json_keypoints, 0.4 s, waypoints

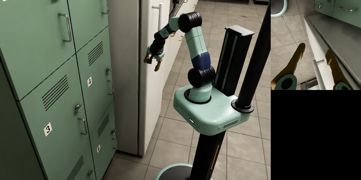R 79 -366 957, -5 -42 -91, 39 -84 37, 64. Camera 676 606 1597, -37 -72 -58, -89 45 0
{"arm": {"points": [84.7, -315.7, 1065.7, 62.2, -330.8, 941.5, 95.0, -401.7, 972.6]}}

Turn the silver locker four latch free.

{"arm": {"points": [109.2, -316.0, 1023.0, 114.3, -371.6, 910.8, 146.6, -416.0, 957.4]}}
